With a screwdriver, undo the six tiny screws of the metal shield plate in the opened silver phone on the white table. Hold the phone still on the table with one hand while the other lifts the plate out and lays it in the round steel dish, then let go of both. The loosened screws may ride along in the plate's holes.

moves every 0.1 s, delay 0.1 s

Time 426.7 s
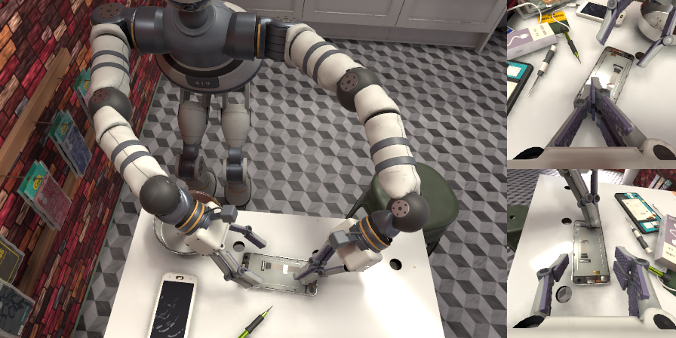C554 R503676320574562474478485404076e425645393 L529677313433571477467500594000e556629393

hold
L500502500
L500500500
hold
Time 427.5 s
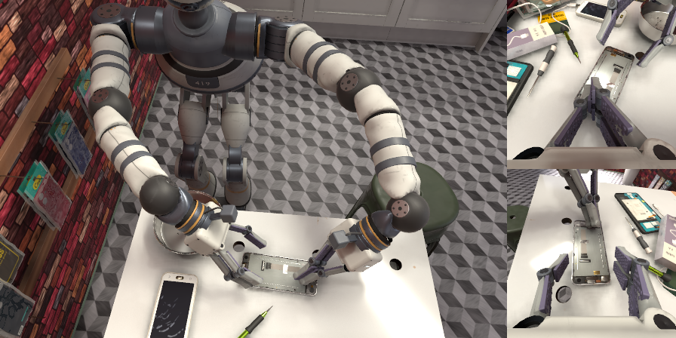C554 R503676320574562474478485404076e425645393 L529678313433571477467500594000e556629393

L500502500
L501503500
L501504500
L501504500
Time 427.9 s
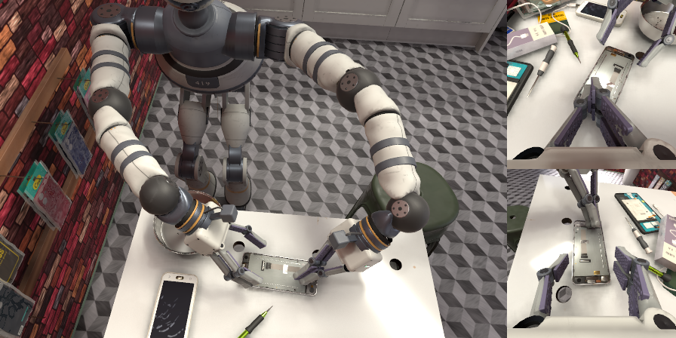C554 R503676320574562474478485404076e425645393 L529678313433571477467500594000e556629393

L501505500
L502506500
L502507500
L502508500
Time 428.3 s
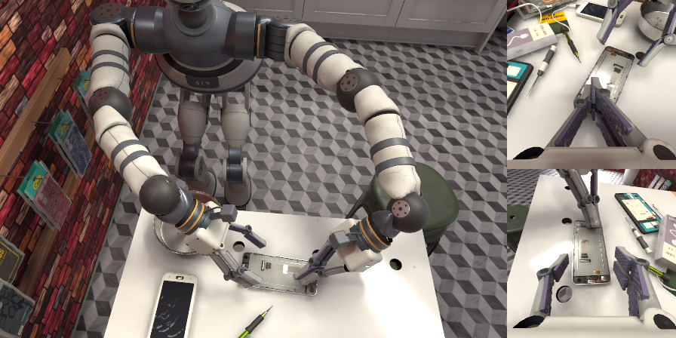C554 R503676320574562474478485404076e425645393 L529678313433570476467500594000e556630393

hold
L502508499
hold
hold
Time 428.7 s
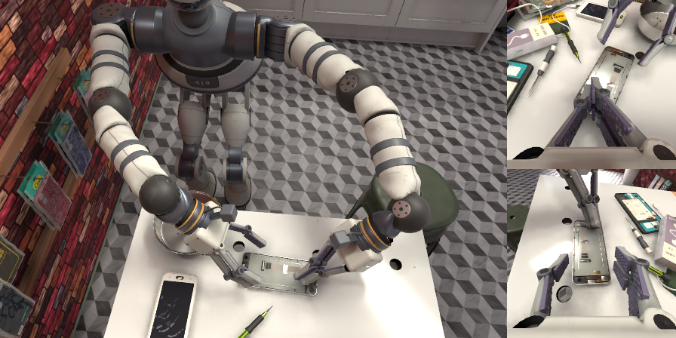C554 R503676321574562474478485404076e425645393 L529678313432570476467500594000e556630392

hold
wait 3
L503508499
hold
L503509499
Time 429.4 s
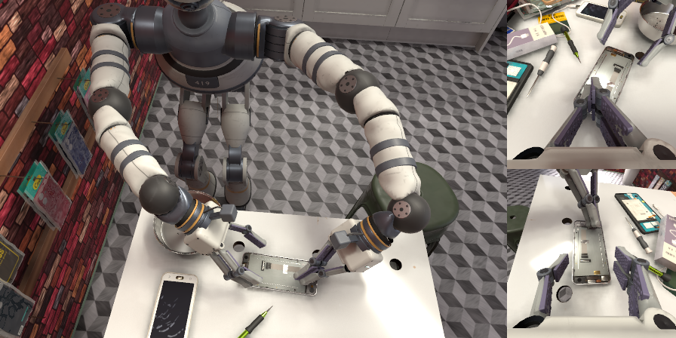C554 R503676321574562474478485404076e425645393 L529678313432570477467500594000e556630392

hold
hold
L504509499
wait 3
R501501499500500500493 L502507500
R501502498 L502506500
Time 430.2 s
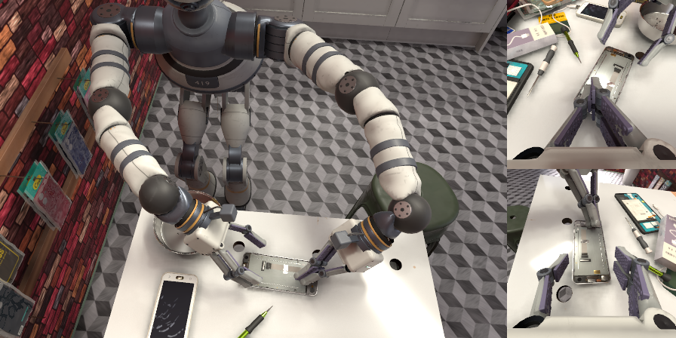C554 R503676321574562474478485404076e425645393 L529678313432570477467500594000e556630392

R502504498 L501504500
R502504499501500500500 L500502500
R502504499 L500501500
R502504498501501500500 L499499500
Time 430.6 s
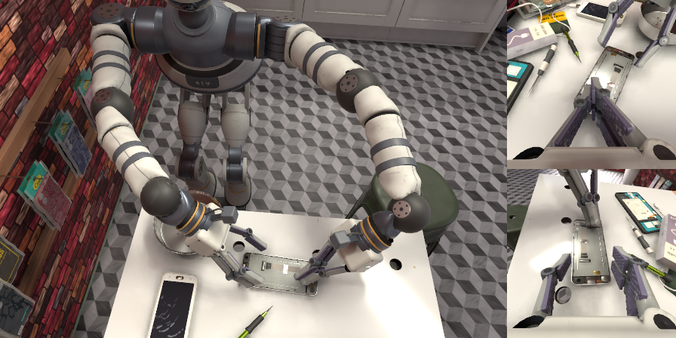C554 R504677320574562474479485404069e427645393 L529678313433570477467500594000e556630392

R502503499 L499498500
R501502499 L499498500
L498499500
L497500501
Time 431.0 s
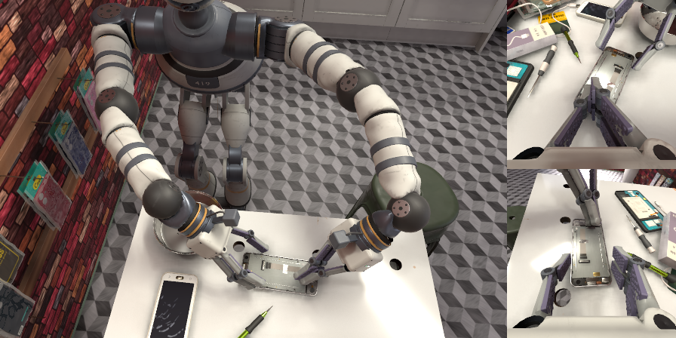C554 R504678320574562474478486404069e429645394 L529677313433571477467500594000e556629393

L497500501
hold
hold
hold
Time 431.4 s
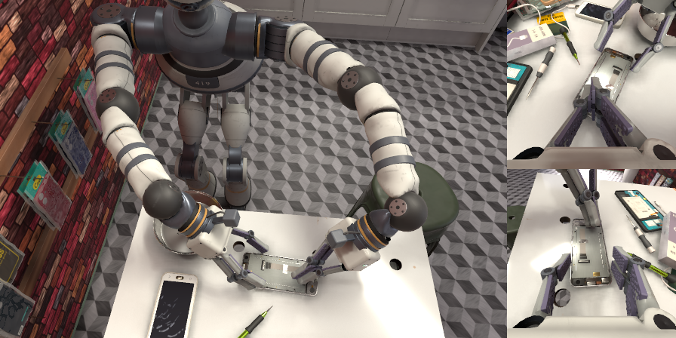C554 R504678320574562474478486404069e429645394 L528677313433571477467500594000e556628393

R500501500
hold
R500502500 L500501500
R500502500
R500502500 L500501500
R500502500
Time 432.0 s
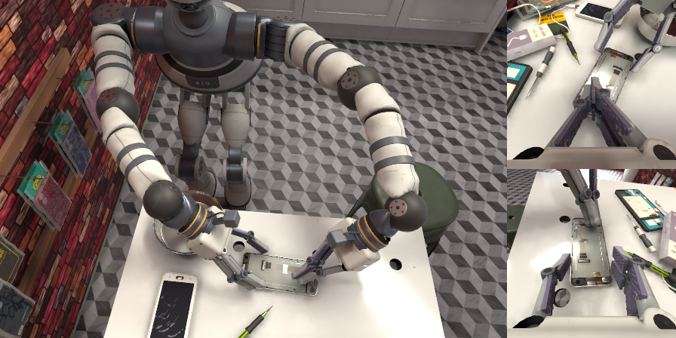C554 R504679320574562474478486404069e429646394 L528677313433571477467500594000e556628393

R500502500
R500503500
hold
R500500500
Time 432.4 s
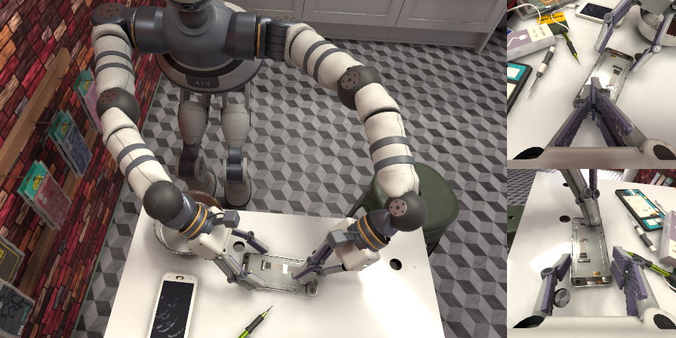C554 R504679320574562474478486404069e429646394 L528677313433571477467500594000e556628393

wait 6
R500501500
hold
R499502500 L499501500
R499503500 L499502500
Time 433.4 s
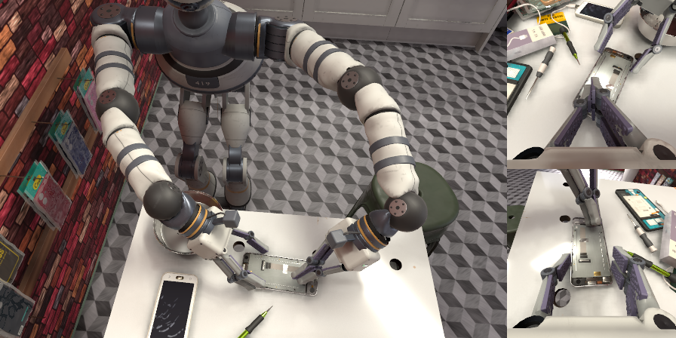C554 R504679320574562474478486404069e429646394 L528677313433571477467500594000e556628393

R499504500 L500502500
L501502500
R499505499
R499505499501500500497 L501503499
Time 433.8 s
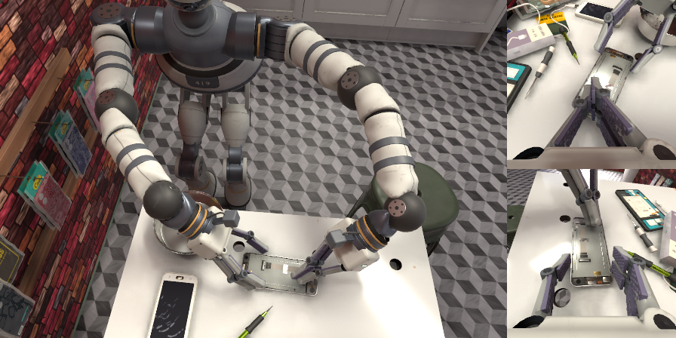C554 R504679320574562474478485404070e428646393 L528678313433571477467500594000e556628393

R498505499501500500508
L502502499
hold
L503502499
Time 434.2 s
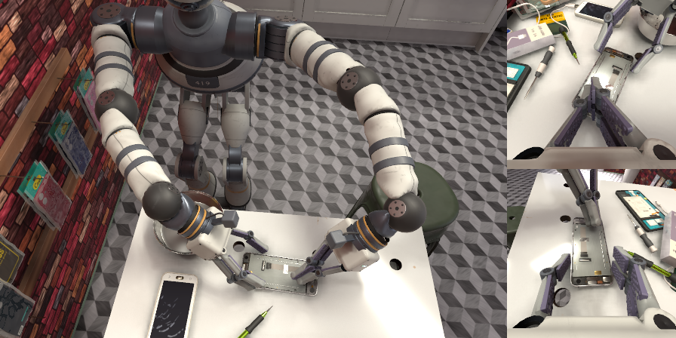C554 R504679320574561474478486404070e428647393 L528678313433570477467500594000e556629393

L503503499
hold
L504503499
hold
hold
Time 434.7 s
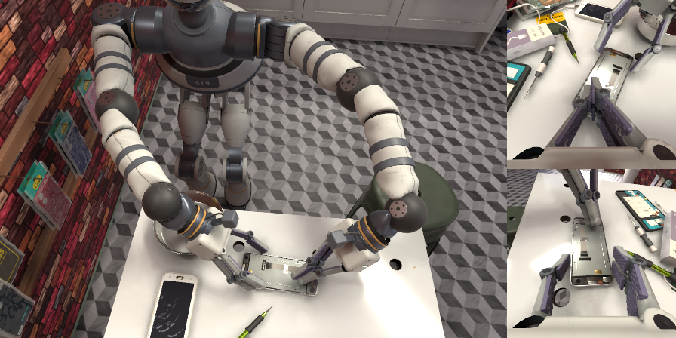C554 R504679320575561474478486403070e428647393 L528678313432570477467500595000e556629393

L505503499
hold
hold
hold
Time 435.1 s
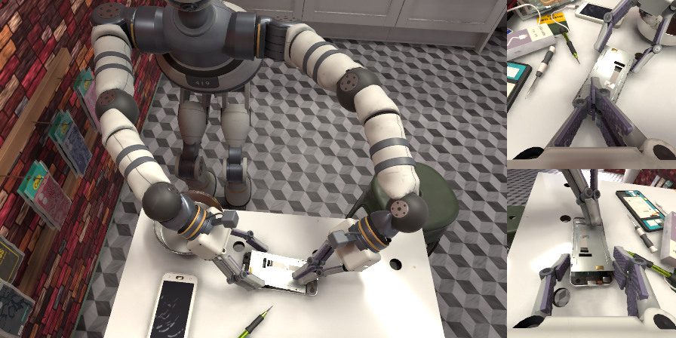C554 R504680320575561474478485403071e428647393 L528678313432570477467500595000e556629393

L503504499
R498503500 L503503499
L502503499
R499502499
L502502499
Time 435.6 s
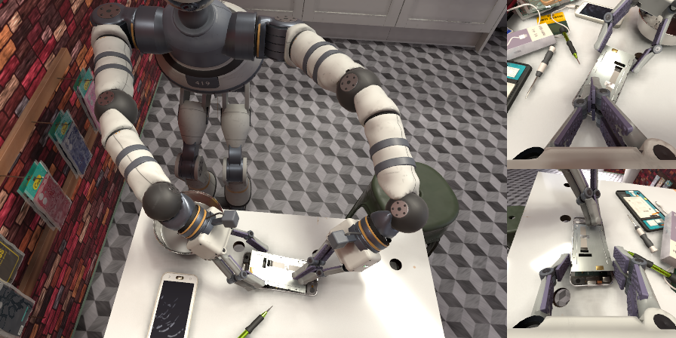C554 R504680320574561474478485404071e428647393 L528678313432570477467500595000e556629393

R499501499 L501502500
R499500499 L501501500
L500501500
R498500500 L499501500
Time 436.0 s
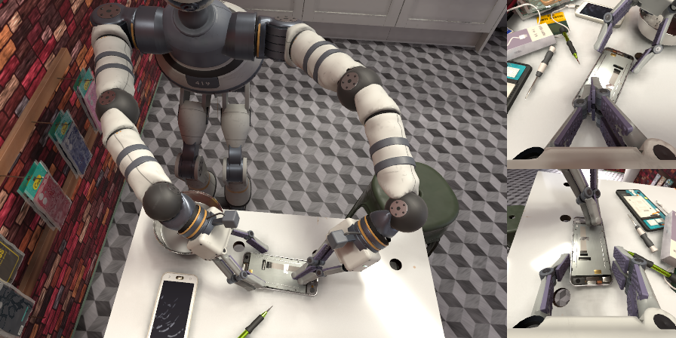C554 R504679320574562474478486403071e429646394 L528678313433570477467500594000e556629393

R496500500 L498501500
R495500500 L496501500
R495500500501501500510 L496501500
R497500500501501500505
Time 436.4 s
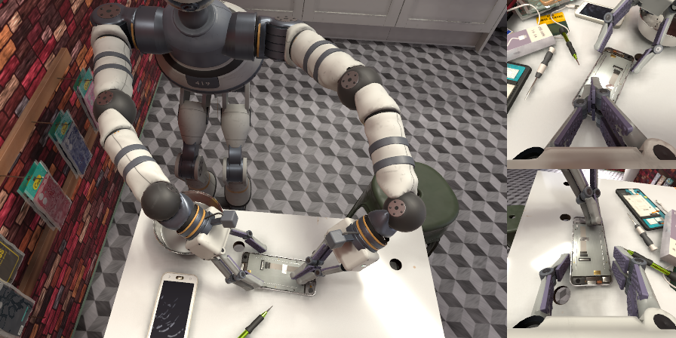C554 R503679320574562474478486403071e427646393 L527678313433571477467500594000e556628393

hold
R499500499500500500500
R500500500
hold
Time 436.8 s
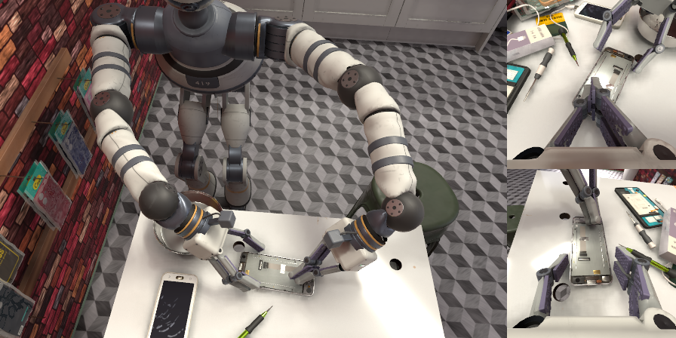C554 R502679320574562474477486404076e426647393 L527678313433571477467500594000e556628393

hold
hold
hold
R500499500
R500498500
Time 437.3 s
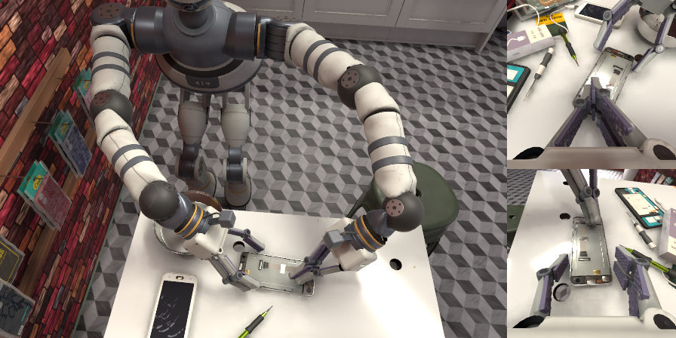C554 R502679320574562474478486404076e425647393 L527678313433571477467500594000e556628393

R501497499
R502497499499500500495
R504497499498499501500
R504498499497499501500
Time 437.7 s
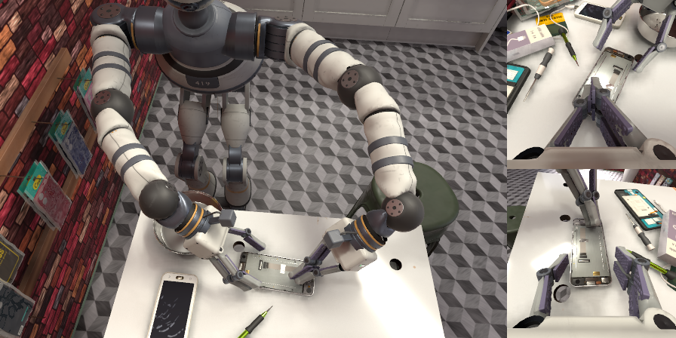C554 R503678320574562474478486404076e426646393 L527678313433571477467500594000e556628393

R507499499497499501500
R507500499496499501500
R506500499
R503500498498499500500
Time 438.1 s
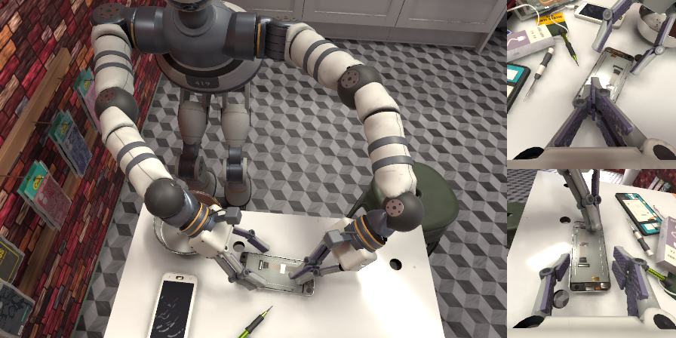C554 R505678319573562472480481404071e428645393 L527678313433571477467500594000e556628393

R502500499
hold
hold
hold
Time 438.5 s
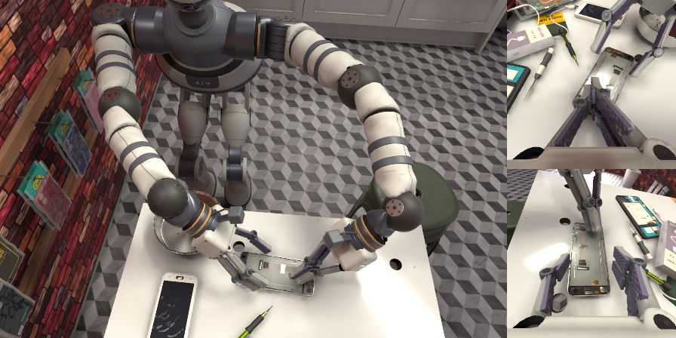C554 R506678319574562472480479404071e430645394 L527678313433571477467500594000e556628393

R500501500500500500497 L500500500
hold
R500502501 L499499500
hold
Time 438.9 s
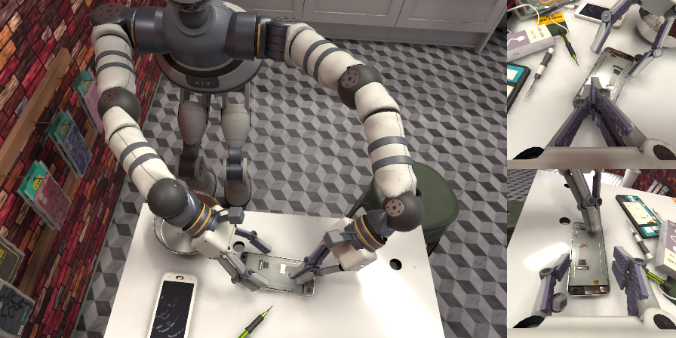C554 R506678319574562472480479404071e430645394 L527678313433571477467500594000e556628393

L499500500
L500501500
hold
hold
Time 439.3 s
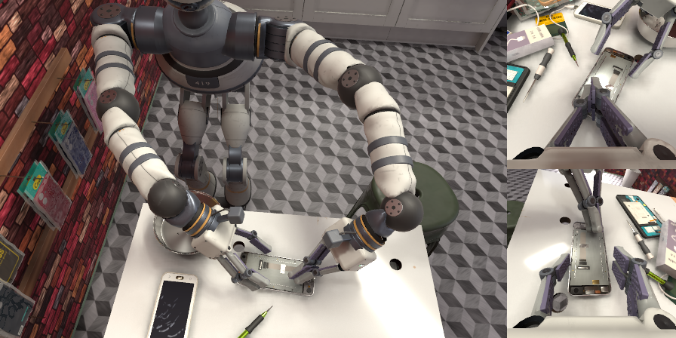C554 R506678319574562472480479404070e429646394 L526678313433571477467500594000e556627393

hold
hold
hold
R501501500
R501502500
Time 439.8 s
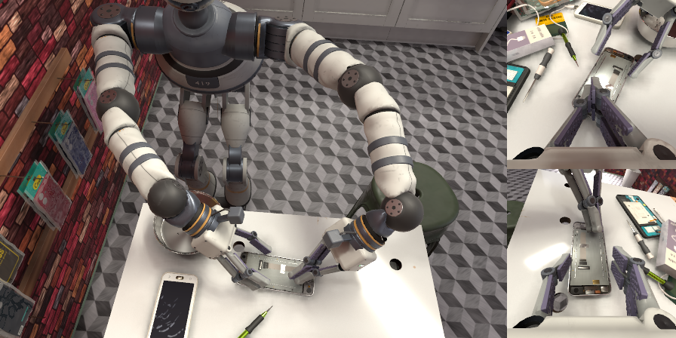C554 R506678319574562472480479404068e429646394 L526678313433571477467500594000e556627393

R500502501
R499503501 L500501500
R499504500
R499505500 L500502500
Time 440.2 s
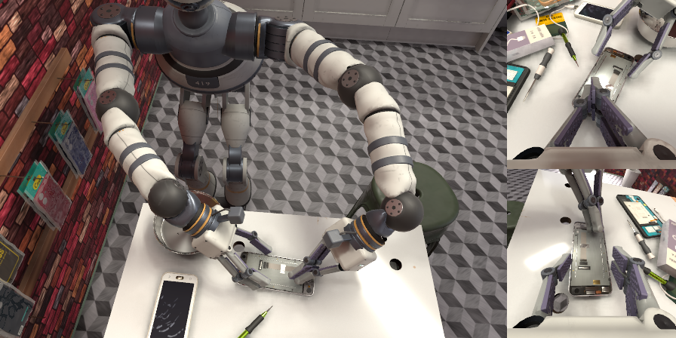C554 R506679320574561472480479404068e428646394 L526678313433571477467500594000e556627393

R498505499
R498506499 L500503500
R497507498 L501503500
R497508498
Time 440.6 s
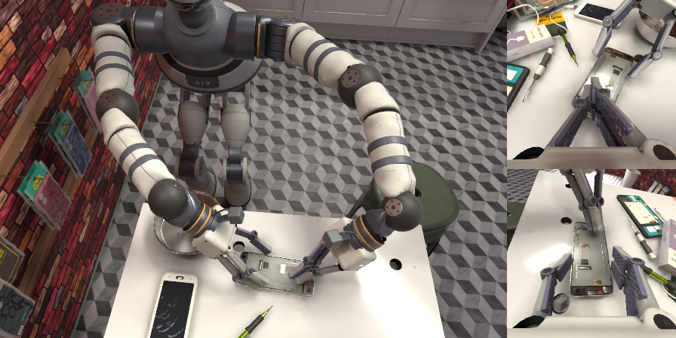C554 R506679320574561472480480404068e428647393 L526678314433571477467500594000e556628393

L501503499
L501503499
L502504499
hold
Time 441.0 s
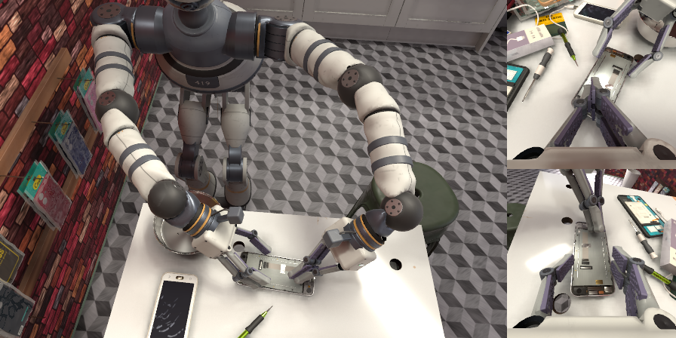C554 R506679320575560472480481404068e428647393 L526678314433570477467500594000e556628393

hold
R497506497
L503504499
hold
R496506497
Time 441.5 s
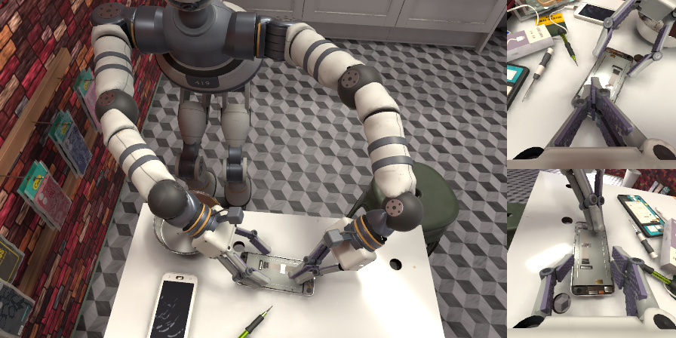C554 R506679320575560472480481404067e428647393 L526678314433570477467500594000e556628393

L503504499
hold
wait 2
R497506498
R498504497
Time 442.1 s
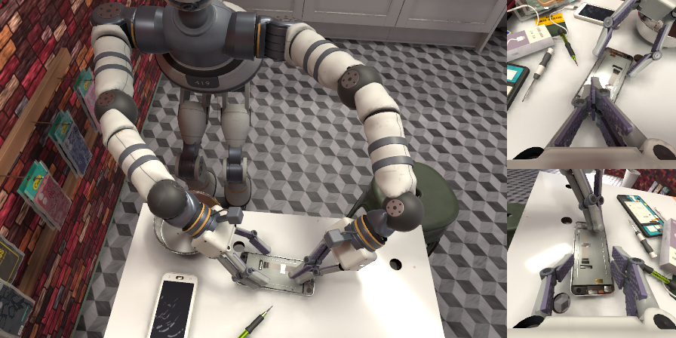C554 R506679320575560472480480404067e428647393 L526678314432570477467500594000e556628393

R498503497 L502503499
R498502498
R499501498 L502502499
R500500498 L501502499
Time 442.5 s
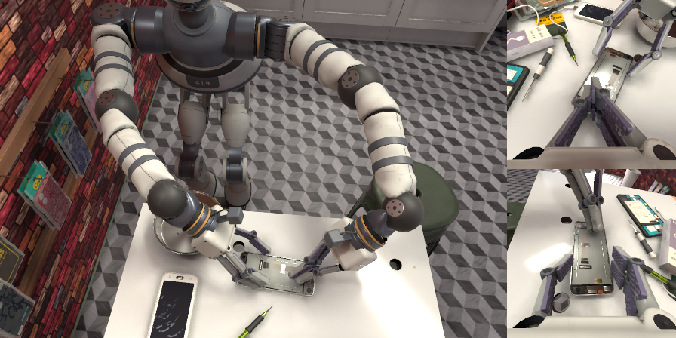C554 R506679320574561472480480404067e428647393 L526678314433570477467500594000e556628393

R500499498 L501501499
R501498499
hold
hold
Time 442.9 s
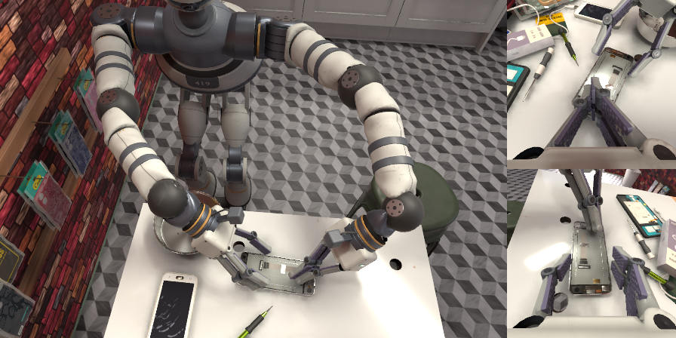C554 R506678320574561472480479404068e429646394 L527678314433570477467500594000e556628393

R500500500
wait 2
R500501500
hold
R500503499
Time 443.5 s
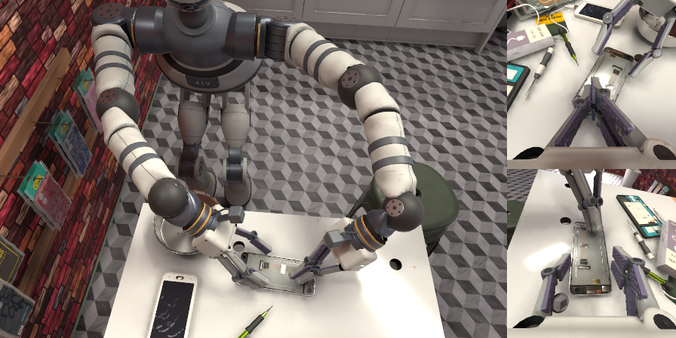C554 R506678320574562472480479404068e429646394 L527678314433571477467500594000e556628393

R499503499
R499504499
R499505499 L500502500
R499506499
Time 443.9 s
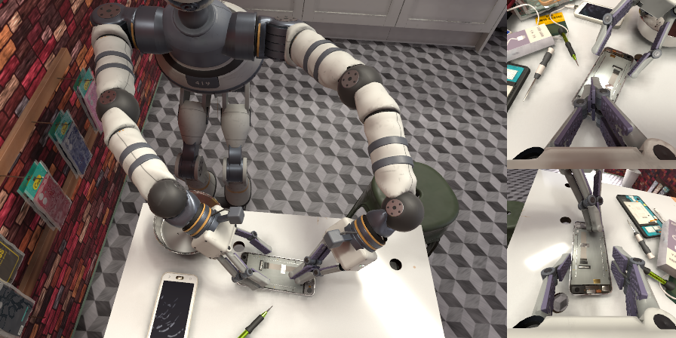C554 R506678320574561472480479404068e429646394 L527678314433571477467500594000e556628393

R499507498
R498507497 L501503499
R498508497
hold
